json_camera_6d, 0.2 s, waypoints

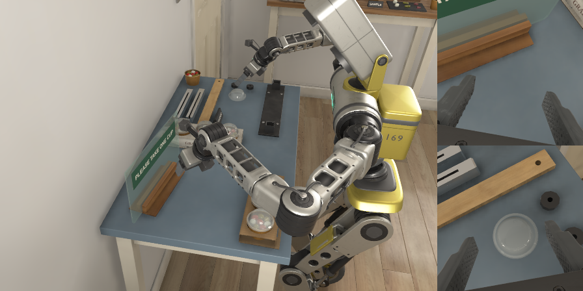R 99 -284 1729, -54 48 69, 45 -54 72, 78. L -78 61 1200, -31 40 86, 83 -33 46, 78. Base. Camera 909, 2 -80 -60
{"right": {"position": [0.099, -0.284, 1.729], "rotation": [-0.713, -0.697, -0.076, 0.447, -0.535, 0.717], "gripper": 0.078}, "left": {"position": [-0.078, 0.061, 1.200], "rotation": [-0.469, -0.852, 0.230, 0.826, -0.332, 0.456], "gripper": 0.078}, "base": [0.000, 0.000, 0.000]}

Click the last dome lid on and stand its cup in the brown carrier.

{"right": {"position": [0.092, -0.268, 1.745], "rotation": [-0.713, -0.697, -0.076, 0.446, -0.535, 0.717], "gripper": 0.072}, "left": {"position": [-0.078, 0.061, 1.200], "rotation": [-0.470, -0.852, 0.230, 0.826, -0.332, 0.456], "gripper": 0.078}, "base": [0.000, 0.000, 0.000]}
